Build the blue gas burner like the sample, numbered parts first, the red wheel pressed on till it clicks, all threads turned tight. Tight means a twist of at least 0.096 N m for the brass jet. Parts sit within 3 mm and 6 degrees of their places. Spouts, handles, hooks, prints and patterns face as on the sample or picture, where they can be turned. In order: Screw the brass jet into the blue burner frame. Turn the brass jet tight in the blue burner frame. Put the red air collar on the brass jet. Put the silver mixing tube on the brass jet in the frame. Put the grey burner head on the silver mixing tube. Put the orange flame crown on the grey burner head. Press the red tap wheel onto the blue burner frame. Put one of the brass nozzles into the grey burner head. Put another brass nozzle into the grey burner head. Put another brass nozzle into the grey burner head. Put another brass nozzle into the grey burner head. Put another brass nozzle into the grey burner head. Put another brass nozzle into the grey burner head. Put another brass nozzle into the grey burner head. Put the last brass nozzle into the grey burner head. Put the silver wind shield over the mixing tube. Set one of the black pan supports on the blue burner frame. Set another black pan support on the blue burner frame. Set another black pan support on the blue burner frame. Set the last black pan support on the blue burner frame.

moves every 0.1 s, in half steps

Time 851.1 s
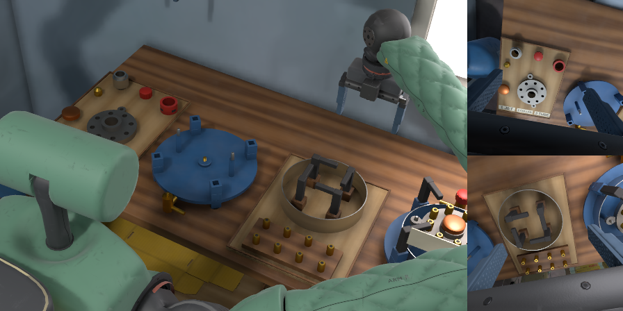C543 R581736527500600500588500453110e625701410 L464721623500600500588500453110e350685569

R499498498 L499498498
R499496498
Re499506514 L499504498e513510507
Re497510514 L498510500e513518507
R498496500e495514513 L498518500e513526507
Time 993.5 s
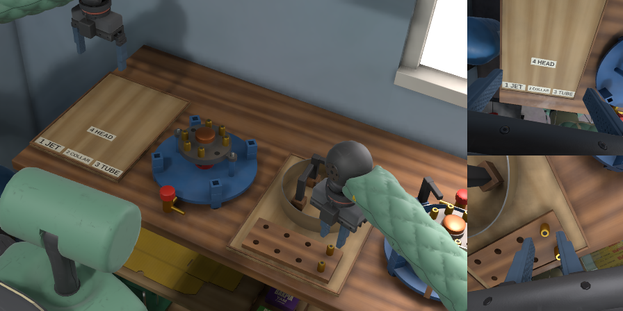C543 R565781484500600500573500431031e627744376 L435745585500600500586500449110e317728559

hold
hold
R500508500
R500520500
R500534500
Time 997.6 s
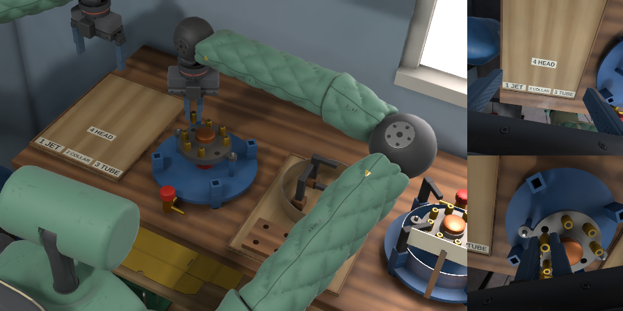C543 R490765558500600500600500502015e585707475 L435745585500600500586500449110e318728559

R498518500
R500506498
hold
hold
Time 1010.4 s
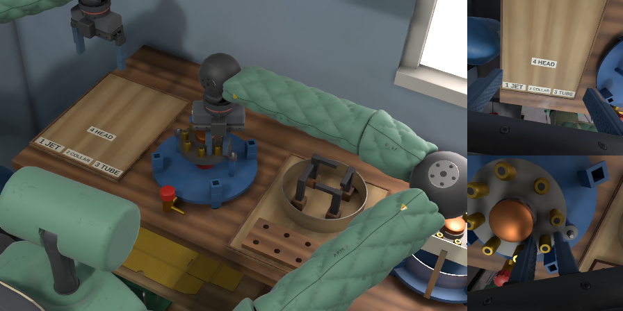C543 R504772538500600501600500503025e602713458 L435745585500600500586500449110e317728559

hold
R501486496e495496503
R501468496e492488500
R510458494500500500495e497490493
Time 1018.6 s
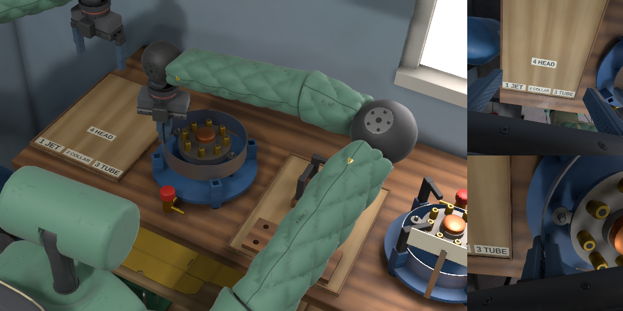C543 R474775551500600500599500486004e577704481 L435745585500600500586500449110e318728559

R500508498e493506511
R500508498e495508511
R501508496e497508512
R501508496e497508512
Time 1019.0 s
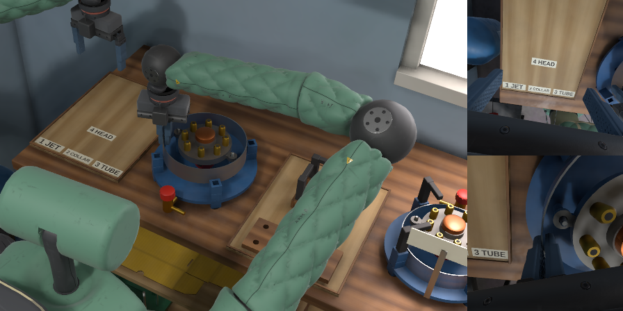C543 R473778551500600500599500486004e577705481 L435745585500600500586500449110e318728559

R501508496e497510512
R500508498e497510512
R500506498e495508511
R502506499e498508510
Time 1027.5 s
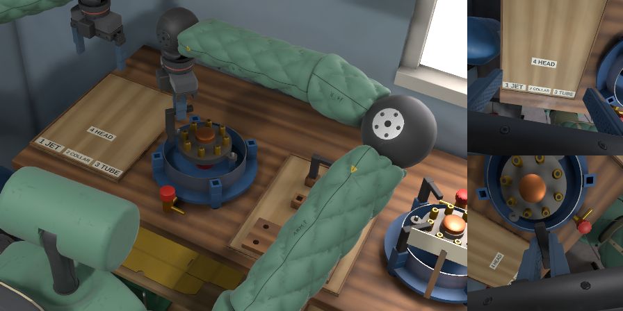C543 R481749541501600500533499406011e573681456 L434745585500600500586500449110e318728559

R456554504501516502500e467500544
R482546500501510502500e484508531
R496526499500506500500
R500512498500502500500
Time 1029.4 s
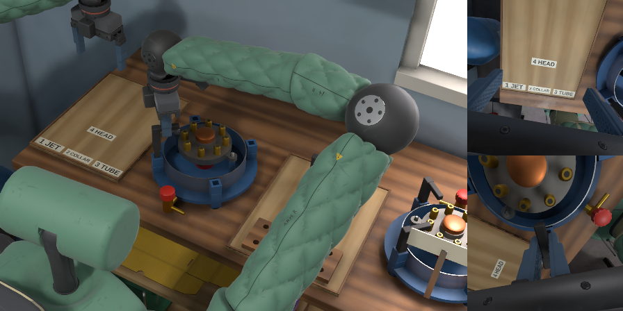C543 R475762542500600500524500403011e570681462 L435745585500600500586500449110e318728559

R501506496
R501506496
R501506496
R500508498
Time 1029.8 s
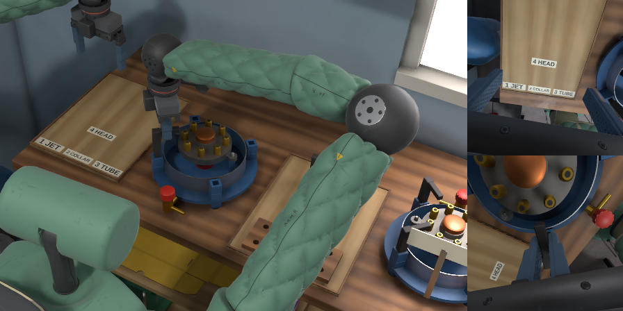C543 R475764542500600500524500403011e570682463 L435745585500600500586500449110e318728559

R500508498
R500506498
R501506496
R501506496e493502511
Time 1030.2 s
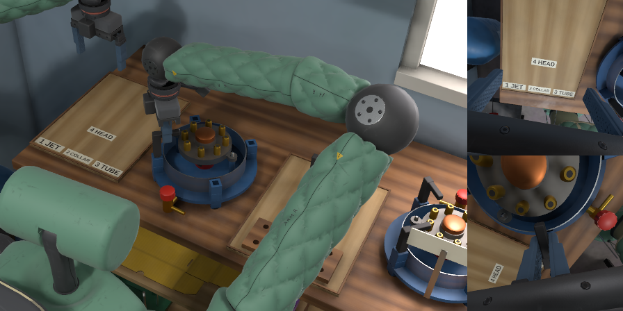C543 R475767542500600500524500403011e570683464 L435745585500600500586500449110e318728559

R501504496e493502511
R500500498
hold
hold
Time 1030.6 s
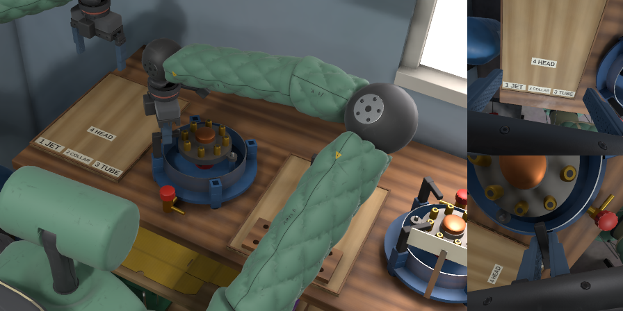C543 R475767542500600500524500403011e570682464 L435745585500600500586500449110e318728559

R500496498
hold
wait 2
R501498496500500500513
hold
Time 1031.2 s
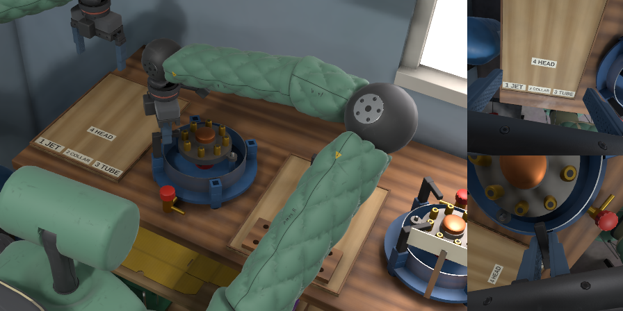C543 R475767542500600500524500403011e570682464 L435745585500600500586500449110e318728559

hold
hold
R500490498
R500470498
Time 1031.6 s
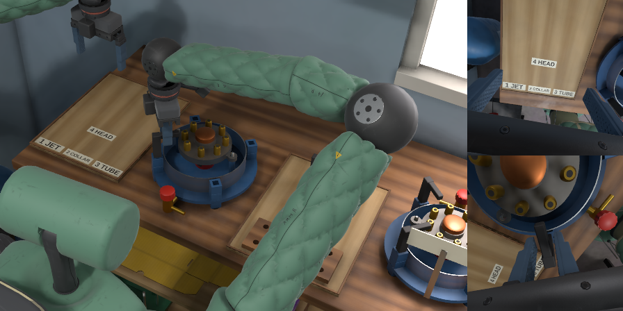C543 R475766542500600499524499403024e570682464 L435745585500600500586500449110e318728559

R509458496500498500504
R527460492500494500500
R552470490500490500500e534510477
R579478486500486500500e553520465
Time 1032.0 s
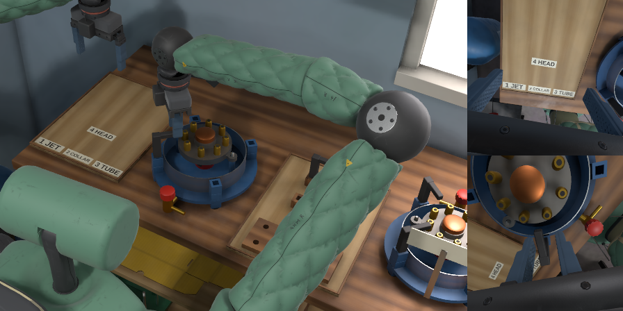C543 R483759541500600500530499405028e574682459 L435745585500600500586500449110e318728559

R595482481500480500500e567534458
R602488479500478500500e574544458
R601492481500476500500e571544459
R601494481500474498500e567546458
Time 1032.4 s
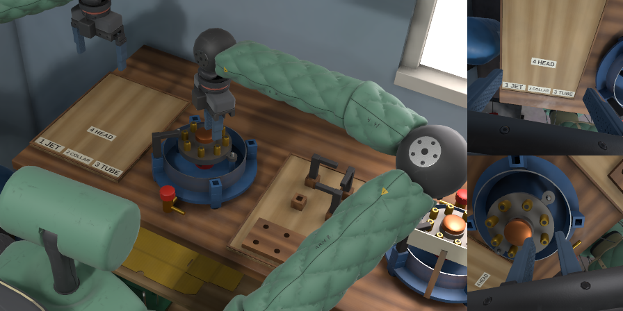C543 R504757537500600500545500411028e589689447 L435745585500600500586500449110e318728559

R605496482500474498500e566550454
R606500480500474500500e563552453
R604500479500474500500e558550454
R604502479500472500500e556552456
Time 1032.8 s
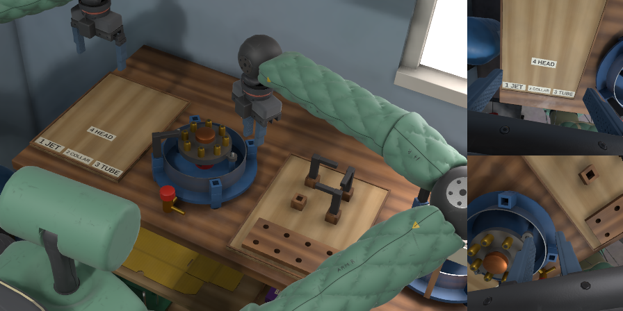C543 R527757533500600500562500422028e603699435 L435745585500600500586500449110e317728559

R606502480500472498500e552554455
R603504481500474498500e546552455
R603506481500474500500e541552456
R605508482500474500500e539552456
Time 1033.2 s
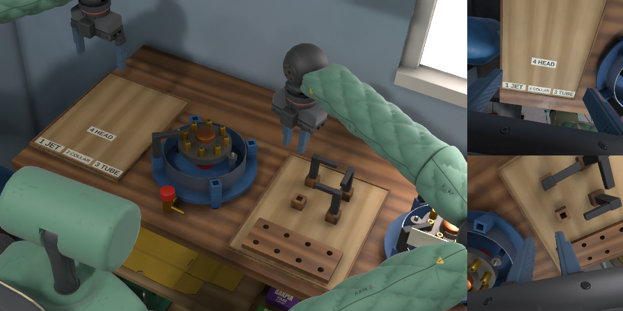C543 R549759529500600500576500436028e613710423 L435745585500600500586500449110e317728559

R603512481500476500500e534550459
R601516481500476498500e532550460
R593518481500478498500e527546463
R582522483498482500500e523542471
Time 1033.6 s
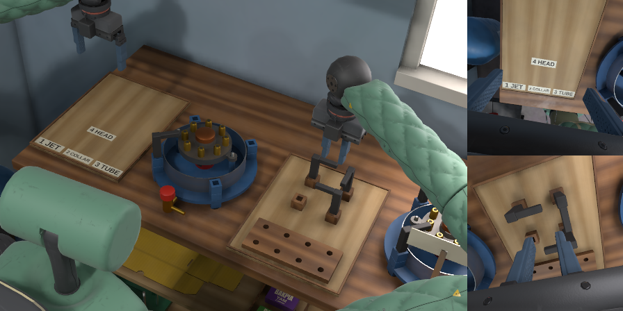C543 R569763525500600500586500450028e620721412 L435745585500600500586500449110e317728559

R562522488498488500500e517534481
R539522493500492498500e510524492
R518516494
R505506497500498500500
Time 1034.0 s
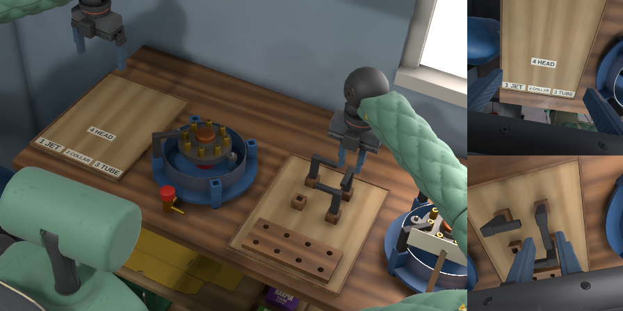C543 R577767524500600500589500454028e623726407 L435745585500600500586500449110e317728559

hold
hold
hold
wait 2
R496496499
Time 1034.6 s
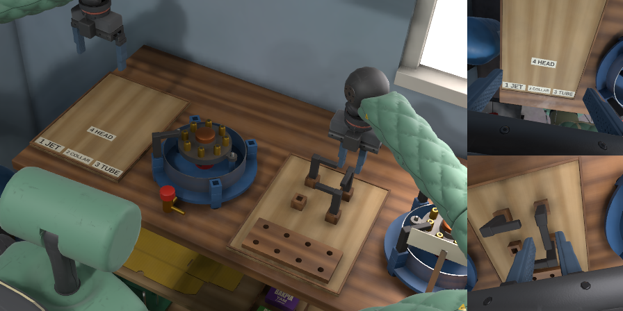C543 R577767524500600500589500454028e623726408 L435745585500600500586500449110e317728559

hold
hold
hold
R500510498
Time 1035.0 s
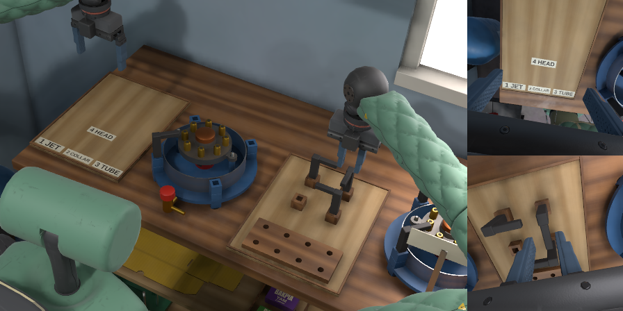C543 R577767524500600500589500454028e623726408 L435745585500600500586500449110e317728559

R500524498
R500538498
R500540498
R500534498e504510507
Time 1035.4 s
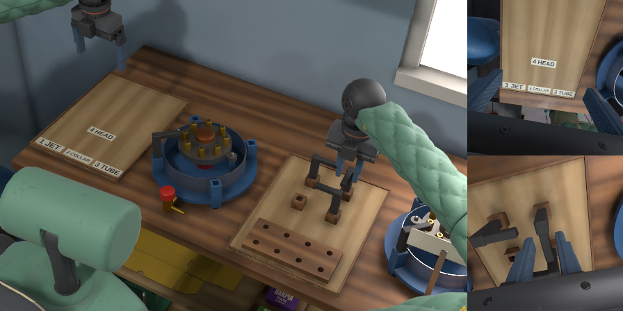C543 R577776524500600500589500454028e624729408 L435745585500600500586500449110e317728559

R499522498
R499510498
hold
hold
R500496498500500500472
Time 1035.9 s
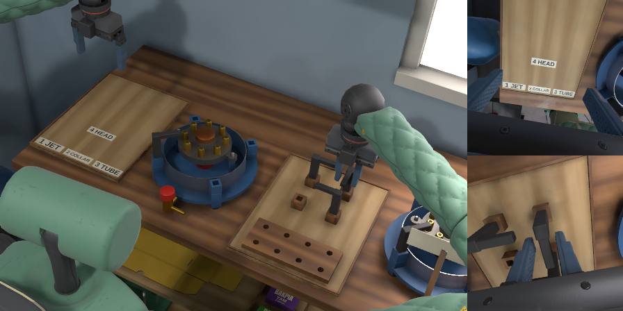C543 R577778524500600500589500454028e625730408 L435745585500600500586500449110e317728559

hold
hold
hold
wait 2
R499496498
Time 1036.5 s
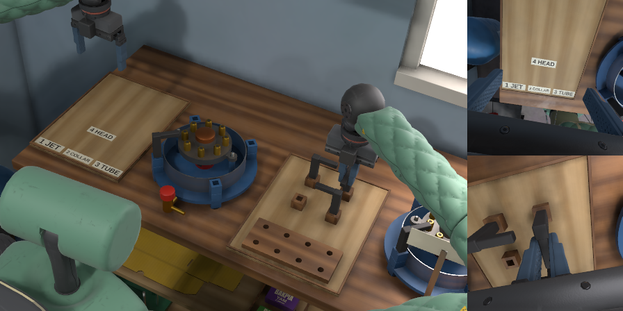C543 R577778524500600500589500454011e625730408 L435745585500600500586500449110e317728559

R499486498
R500474498
R500462498
R499452498
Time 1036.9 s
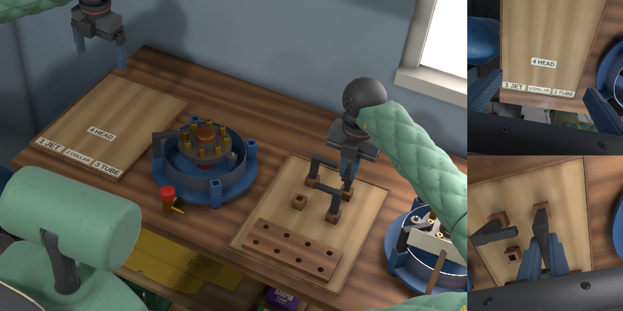C543 R577773524500600500589500454011e624729408 L435745585500600500586500449110e317728559

R496436499500506498500e489476510
R491422502502514499500e483462512
R480410508500522500500e478454522
R466404514500526500500e473448535
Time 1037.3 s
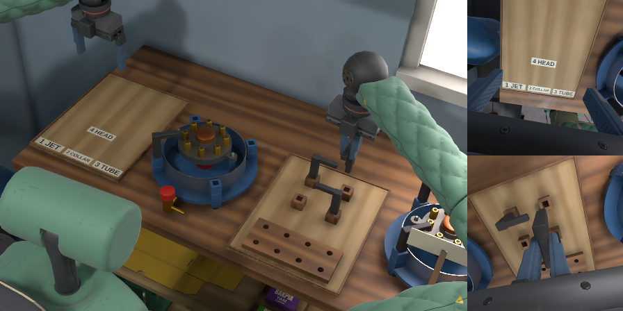C543 R574756526500600500583500444011e621722409 L435745585500600500586500449110e317728559

R449414525500530500500e466442547
R431426531500532500500e460440556
R417448538500532500500e458444564
R408468542502534500500e457448570
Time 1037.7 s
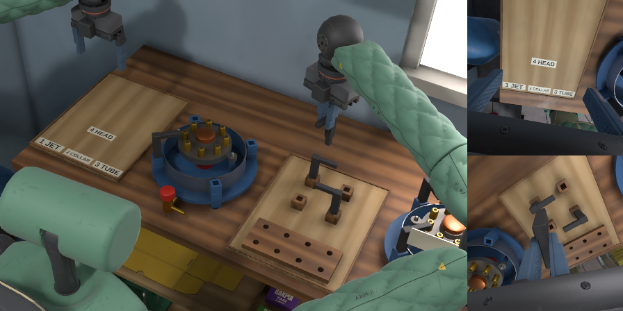C543 R559743533500600500567500426011e613709419 L435745585500600500586500449110e317728559

R405490543502534500500e456454572
R405502543500534500500e454460573
R407514544500534500500e451466575
R408524542502532500500e452470573
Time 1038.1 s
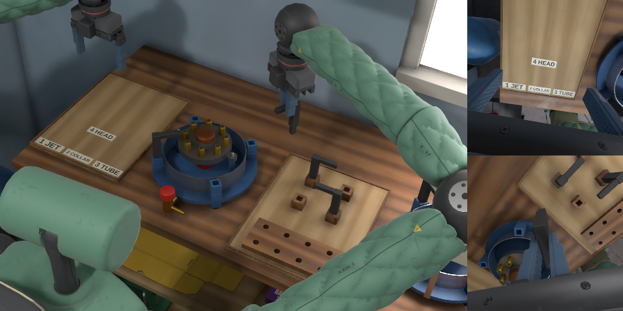C543 R539745543500600499547499412011e603699433 L435745585500600500586500449110e317728559

R410534540502530500500e454474573
R415540537502528500500e454480573
R429544532502524500500e459490568
R447544524500520500500e470498557
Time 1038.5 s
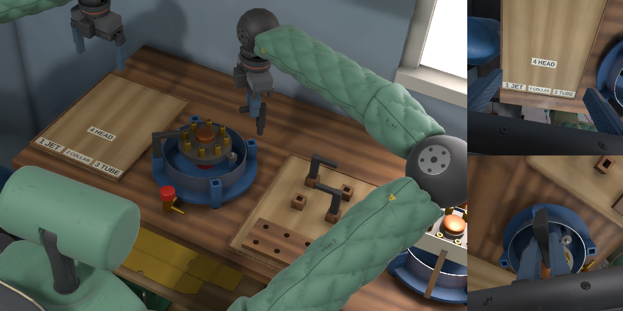C543 R522754552500600500529500404011e594694446 L434745585500600500586500449110e317728559

R468536513500512500500e482504541
R487524503502506500500e494510525
R499512498e499510514
hold
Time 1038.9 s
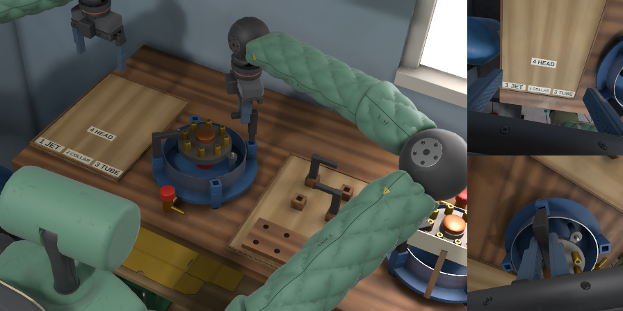C543 R519760553500600500524500403011e592694450 L435745585500600500586500449110e317728559

hold
hold
R500496498
hold
R503496497
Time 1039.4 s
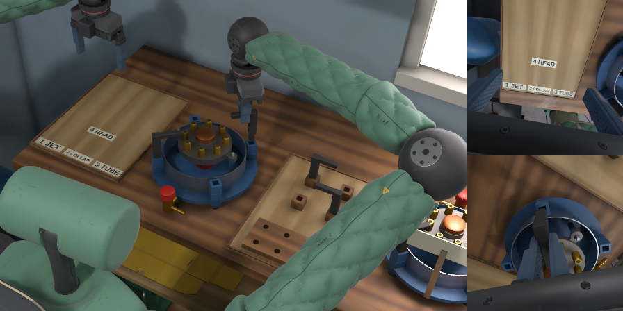C543 R519760553500600500524500403011e592694450 L435745585500600500586500449110e317728559

hold
hold
hold
R500498498
R500502498
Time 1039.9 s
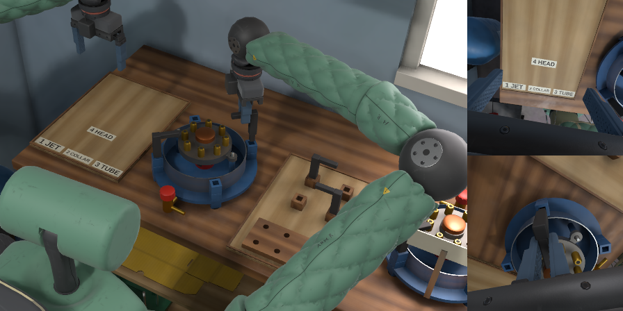C543 R519760553500600500524500403011e592694450 L435745585500600500586500449110e317728559

R500506498
R501508496
R501506496
R500506498
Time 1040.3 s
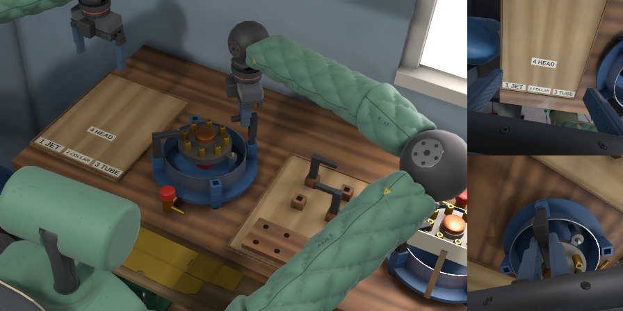C543 R519762553500600500524500403011e592695451 L435745585500600500586500449110e317728559

R500506498
R501506496
R501506496
R500506498
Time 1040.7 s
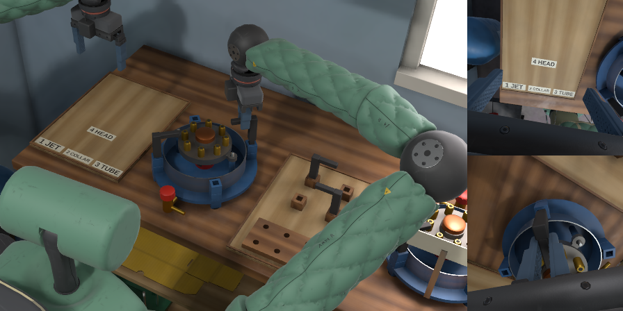C543 R519764553500600500524500403011e593696451 L435745585500600500586500449110e317728559

R500508498
R500508498
R501506496
R501506496
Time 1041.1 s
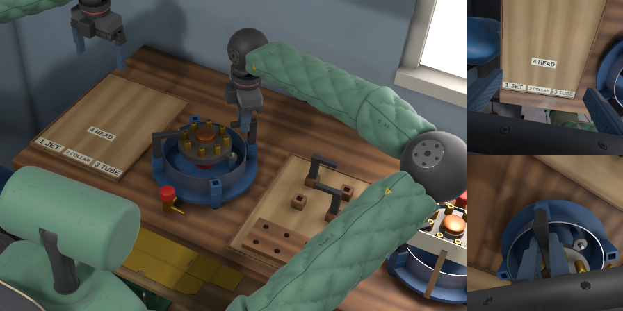C543 R519766553500600500524500403011e593696452 L435745585500600500586500449110e317728559

R502504499
R502500499e497504512
Re496502509
hold
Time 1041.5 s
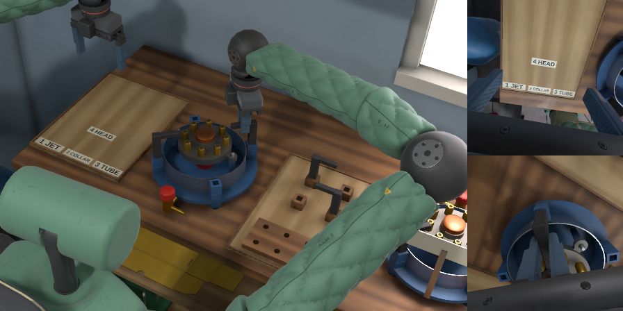C543 R519767553500600500524500403011e593696452 L435745585500600500586500449110e317728559

R501498496500500500500
R500498498500500500513
hold
hold
hold
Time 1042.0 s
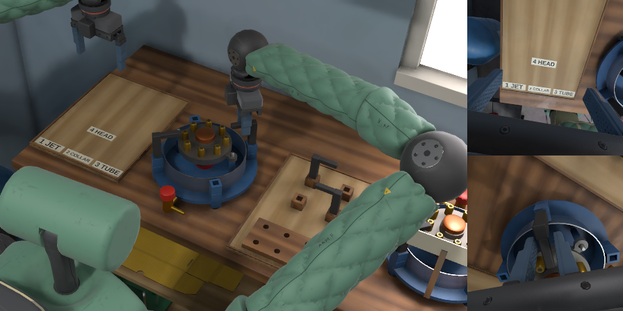C543 R519767553500600500524500403024e593696452 L435745585500600500586500449110e317728559

R501498496
hold
R501486496
R500464498
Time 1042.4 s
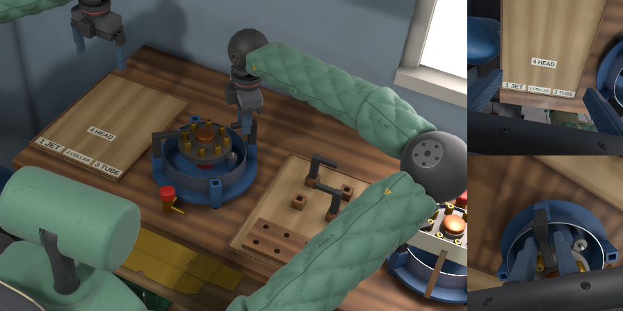C543 R519766553500600500524500403024e593696452 L435745585500600500586500449110e317728559

R510454494500504500504e495490495
R528456488500512500500e502490482
R552464479500522500500e516496467
R572478472500528500500e527504455
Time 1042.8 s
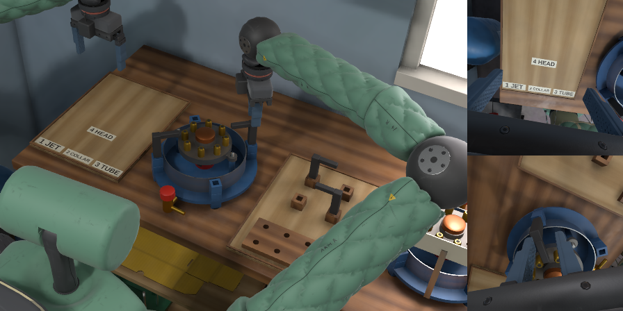C543 R527758550500600500513500401028e594694446 L435745585501600500586500449110e317728559

R584488468500534500500e531508448
R584494468500536500500e528512451
R579500469500536500500e527514455
R579504469500536500500e527514455
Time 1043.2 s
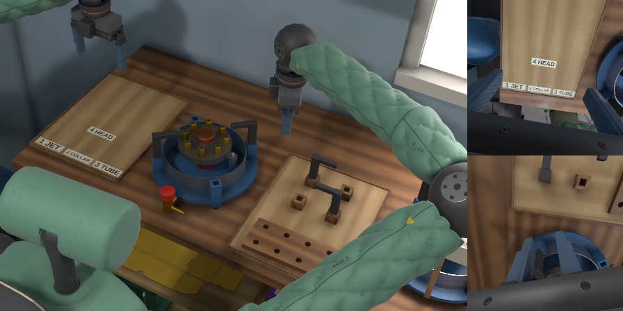C543 R544757544500600500487500401028e601695433 L435745585500600500586500449110e317728559

R579510469500536500500e526516459
R580516468500536500500e526520459
R577524469500534500500e525522463
R568530473500528500500e523524473
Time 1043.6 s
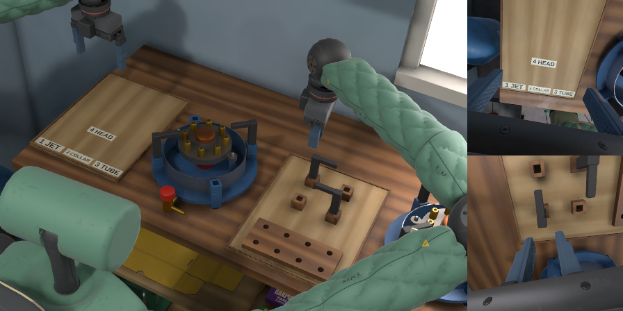C543 R560762538499600500462500407028e606699421 L435745585500600500586500449110e317728559

R547532482500520498500
R525526490500514498500
R510518494
R503506497500502500500
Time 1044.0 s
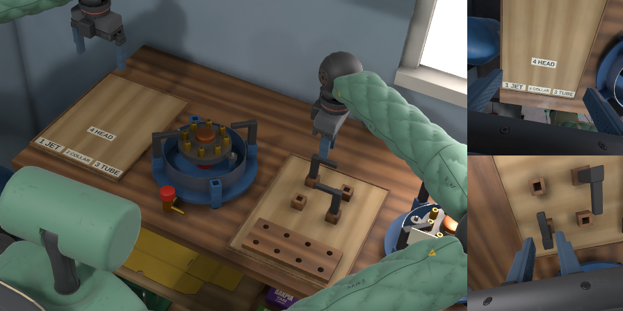C543 R565767536500600500454500411028e609702418 L435745585500600500586500449110e317728559

hold
hold
hold
R500510498
R500524498
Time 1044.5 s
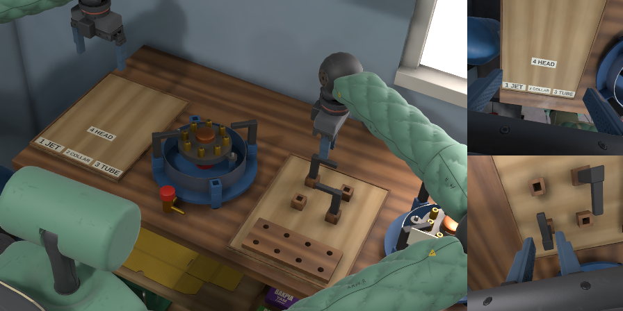C543 R565768536500600500454500411028e609702418 L435745585500600500586500449110e317728559

R500536498
R500542498e514528520
R500534498e518534521
R500522498e516532518
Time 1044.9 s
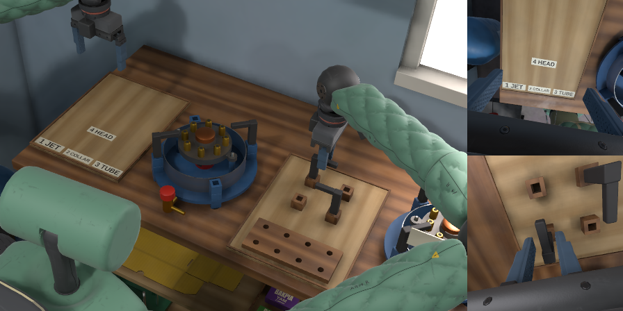C543 R565776536500600500454500411028e612707419 L435745585500600500586500449110e317728559

R501508496e509520514
R501500496
hold
R500498498500500500472
